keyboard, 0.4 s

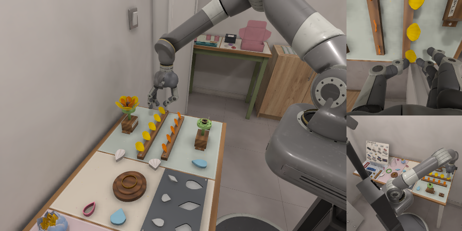R -13 525 864, 1 100 -1, -96 1 27, 18, tips 0 2 167, 30 68 183, 0 42 178, -30 67 183. Camera 602, 3 57 82, 100 -5 0

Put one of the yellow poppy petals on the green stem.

> a8 f26 w2 x1 index 0 -6 -2 ring 0 -5 -1
